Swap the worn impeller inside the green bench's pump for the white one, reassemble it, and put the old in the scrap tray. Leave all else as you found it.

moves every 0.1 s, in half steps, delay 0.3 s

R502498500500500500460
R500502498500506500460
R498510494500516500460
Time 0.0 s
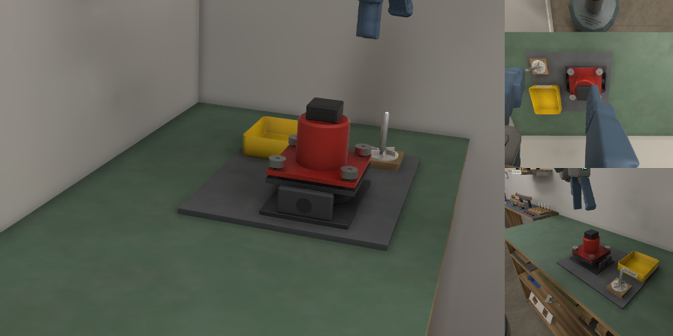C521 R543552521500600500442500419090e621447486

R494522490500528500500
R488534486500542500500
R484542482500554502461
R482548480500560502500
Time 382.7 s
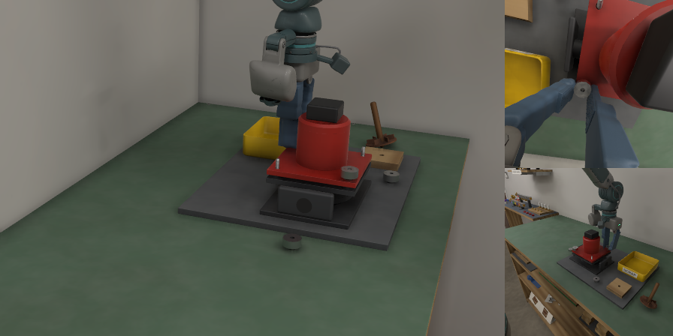C521 R518603545500600500452500412024e585480509

R506496514502606500500
R508496512500606500500
R510496510500598500510
R506496508500562498500
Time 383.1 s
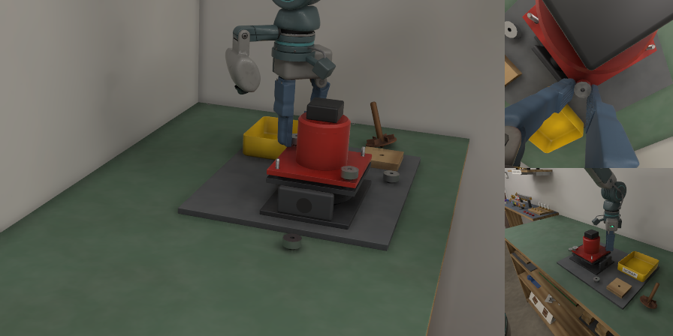C521 R518603548500600500404499472024e585481511

R498496504500516498500
R494498494500460500500
R494498486500416500500
R496498484500396500500
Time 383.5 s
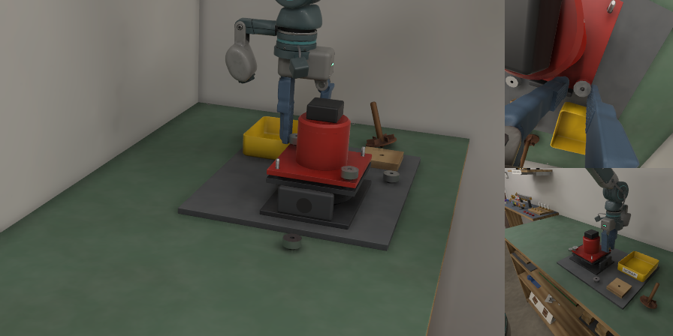C521 R519603550500600500404500528034e586481512

R498498484500394500500
R502498484500394502500
R504498484500394502500
R508496484500394500500
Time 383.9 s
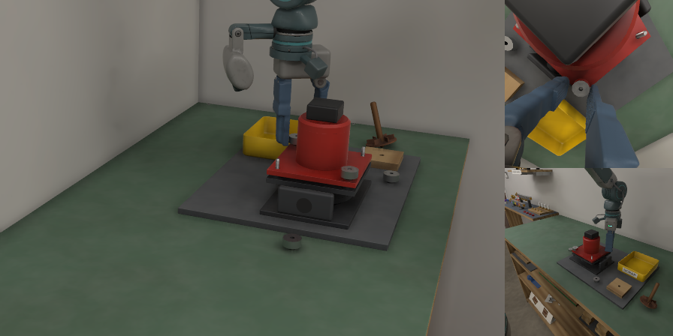C521 R517603548500600500405500469034e585481511

R510496486500402500466
R508498494500438500500
R506498504500484500500
R498498506500540500500
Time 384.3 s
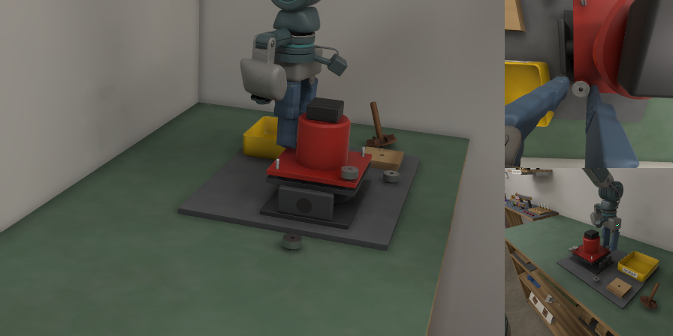C521 R518603545500600500454500411034e585480509

R498498510500584500500
R498498514500604500500
R500498514500606498500
R504498514500606500500
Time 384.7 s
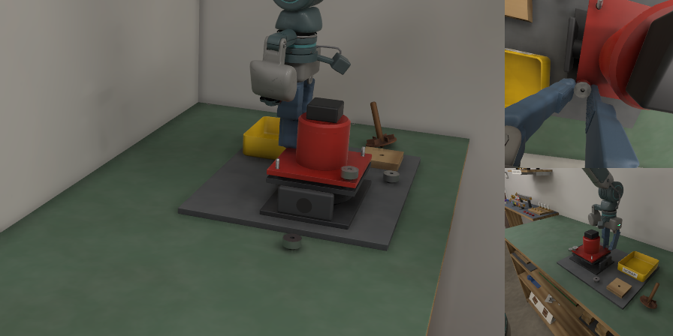C521 R518603545500600500452499412024e585480509

R506498514502606500500
R508498512502606500500
R510498510502598498500
R508498506500562498500
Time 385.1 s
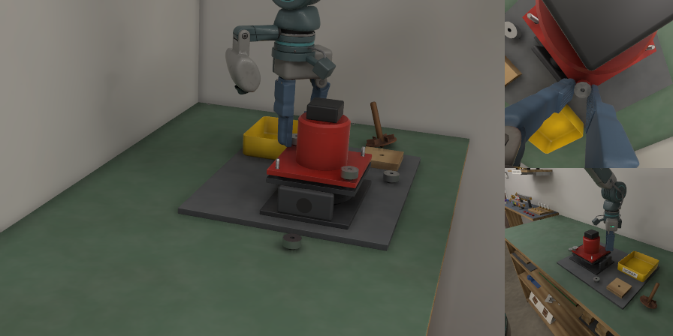C521 R518603548500600499404499472024e585481511

hold
R504496502500504498500
hold
hold
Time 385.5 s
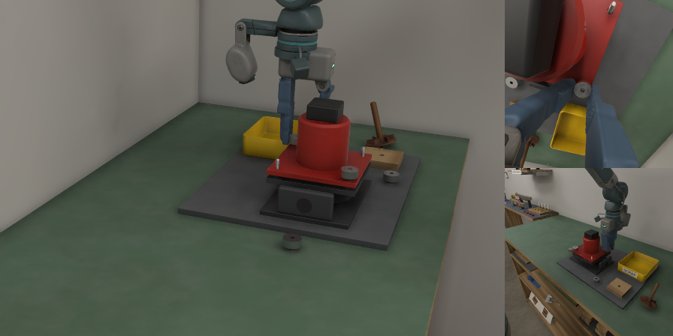C521 R519603550499600500404500528024e586481512

R500498502500498500510
R496498502500492500500
R494498496500456498500
R494496488502416498500
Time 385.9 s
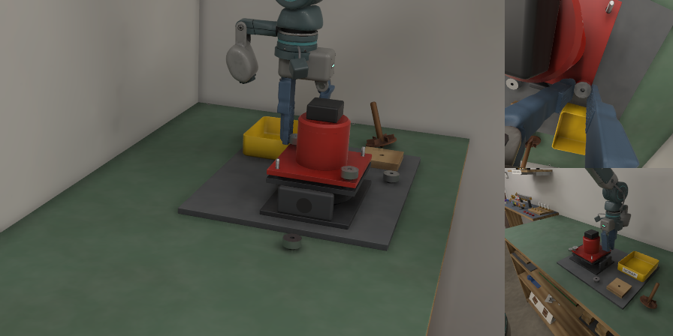C521 R519603550499600500404500529024e586481512

R496496484502396500500
R498496484500394500500
R502498484498394500500
R504498484500394500500
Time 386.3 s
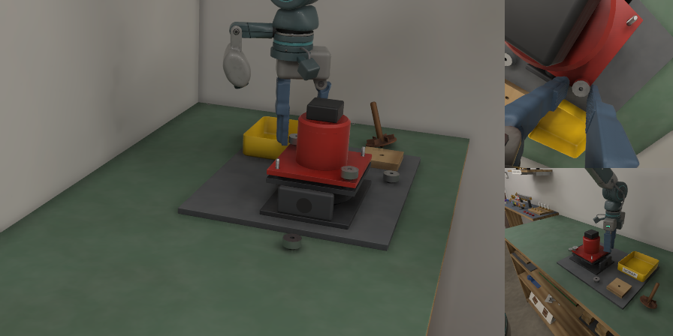C521 R518603549500600500401500488034e585481511

R506498484500394500500
R508496486500402500466
R510498494500438500500
R506498504500484500500
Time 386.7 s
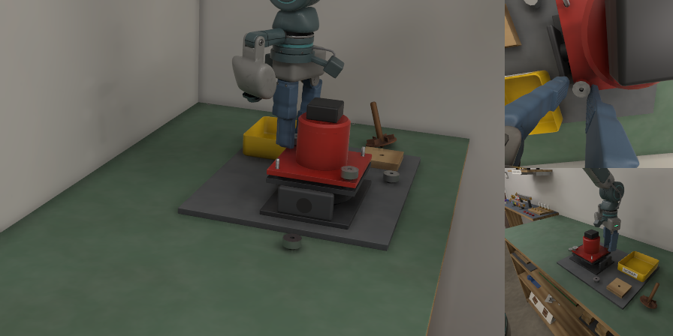C521 R518603546500600500438500421034e585480509

R500496506498540500500
R498496510500584500500
R498496512500604500500
R500496514500606500500
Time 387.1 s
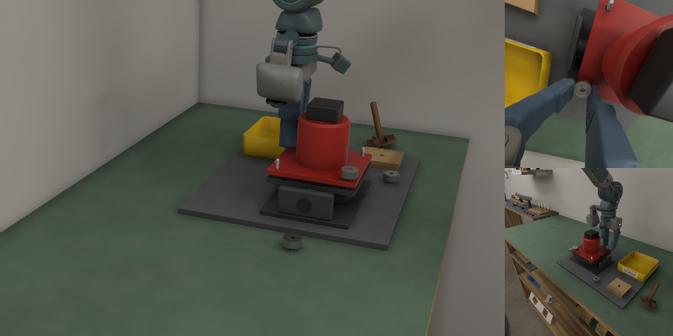C521 R519603545500600500467500406024e585479509

R504496514500606500500
R506496512500606500500
R508496512500606500500
R510496510500600500510
